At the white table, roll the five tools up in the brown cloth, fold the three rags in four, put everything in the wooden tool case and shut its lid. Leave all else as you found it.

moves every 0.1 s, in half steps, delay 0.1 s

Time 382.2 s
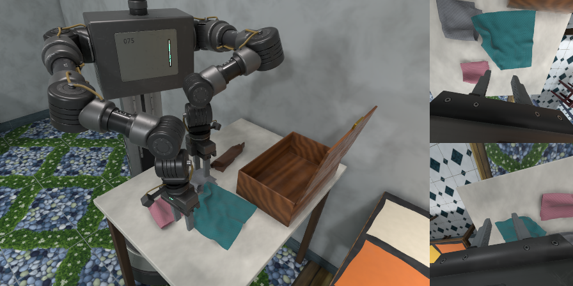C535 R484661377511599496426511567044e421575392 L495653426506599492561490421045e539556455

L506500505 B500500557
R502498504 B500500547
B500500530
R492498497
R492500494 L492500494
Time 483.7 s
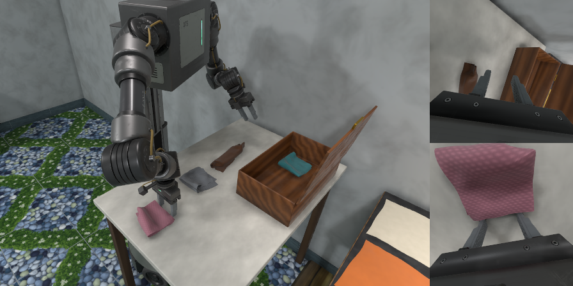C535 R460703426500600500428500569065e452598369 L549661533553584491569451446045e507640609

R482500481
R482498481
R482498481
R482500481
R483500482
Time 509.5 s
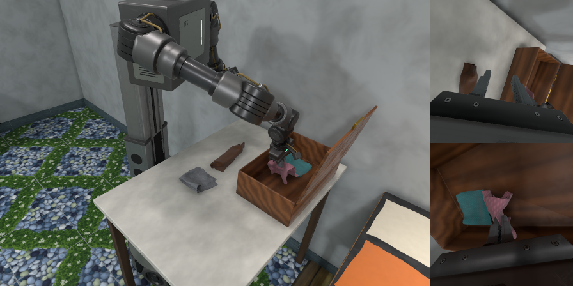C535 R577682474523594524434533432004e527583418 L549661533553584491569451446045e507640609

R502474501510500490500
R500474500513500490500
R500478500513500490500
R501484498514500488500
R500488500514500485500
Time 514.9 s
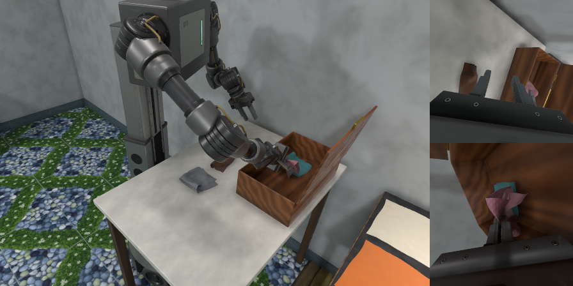C535 R582679479558556560461583460004e506602401 L549661533553584491569451446045e507640609

R482512481499500502500
R482514481
R482516481
R485516483
R487512485499500502500
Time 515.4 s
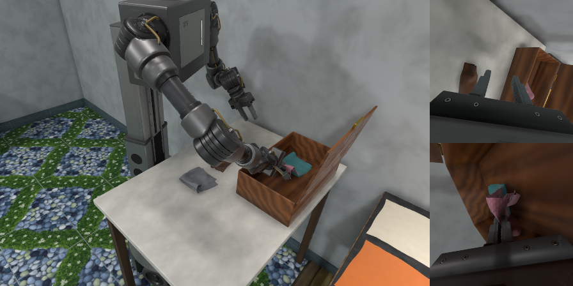C535 R578683474557557559461582459004e503604398 L549661533553584491569451446045e507640608

hold
hold
hold
hold
hold
R495502496497500500500
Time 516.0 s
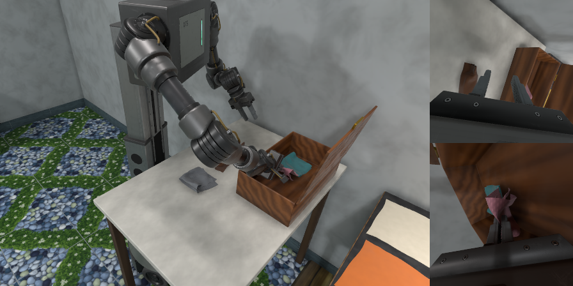C535 R576684473557558559460582459004e502604397 L549661533553584491569451446045e507640608

R492506494495500504500
R490510490494500505500
R488510489492500507500
R487510487492500507500
R488510489491500508500
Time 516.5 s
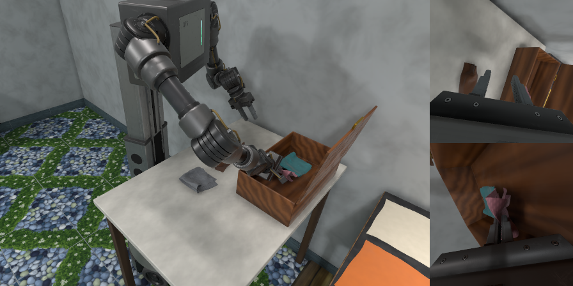C535 R574686471555562556457578455004e502603397 L549661533553584491569451446045e507640608

R490512490490500510500
R492512491490500510500
R493512492489500512500
R493512492487500513500
R493510492486500512500
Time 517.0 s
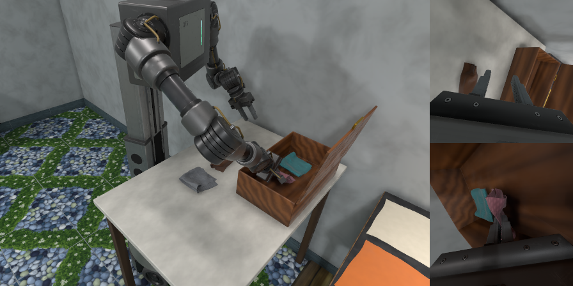C535 R572689468549571550451570449004e504600396 L549661533553584491569451446045e507640608

R490512493486500512500
R493512492487500510500
R493512492489500512500
R493512492489500512500
R493512492489500512500
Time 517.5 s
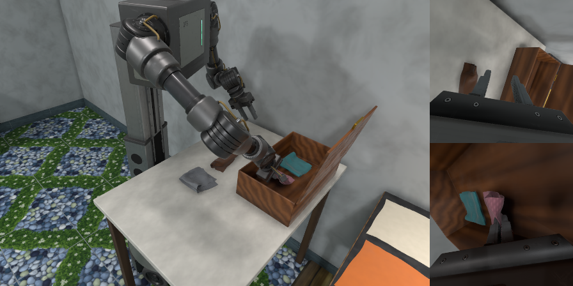C535 R570692467541580542444559442004e509597399 L549661533553584491569451446045e507640608

R493510492489500512500
R492510494489500512500
R492512494489500512500
R492514491487500510500
R493512492490500510500
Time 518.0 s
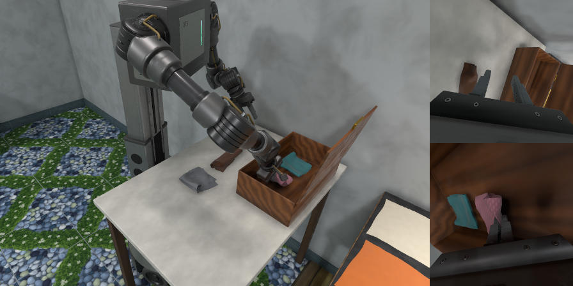C535 R568694465534588535439548437004e513595402 L549661533553584491569451446045e507640608

R495508494491500508500
R498506496
R498502499
hold
hold
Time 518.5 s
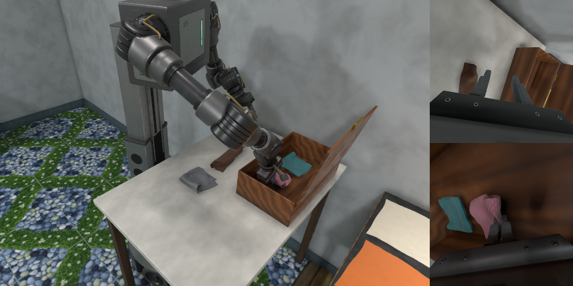C535 R568696464530591530437542435004e515594405 L549661533553584491569451446045e507640608

hold
R500500500500500500510
R500500500500500500509
hold
R500500500500500500506
hold
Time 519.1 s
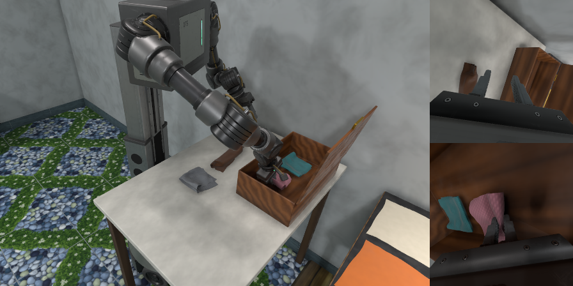C535 R567696464530591530437543435013e515594405 L549661533553584491569451446045e507640608

hold
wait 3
R498500499
R496500495499500502500
R493500492498500503500
R490498490494500505500
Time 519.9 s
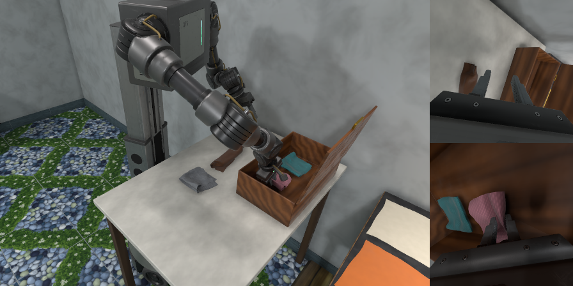C535 R567696463529591530437542435019e515594405 L549661533553584491569451446045e507640608

R488498489492500507500e510484503
R488498489492500507500e511484506
R488498489492500507500
R488498486491500508500
R488498486490500510500
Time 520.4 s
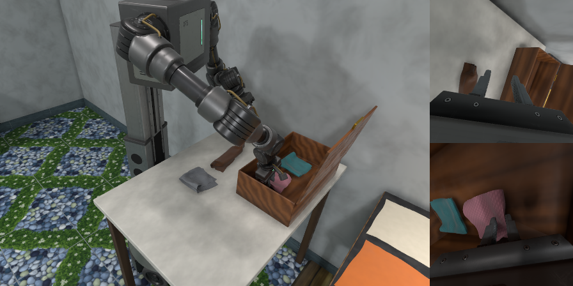C535 R564696461524594524435534432019e517591406 L549661533553584491569451446045e507640609

R488498486489500512500
R488498489489500512500
R490498490489500512500
R490498490489500512500
R490498490490500510500
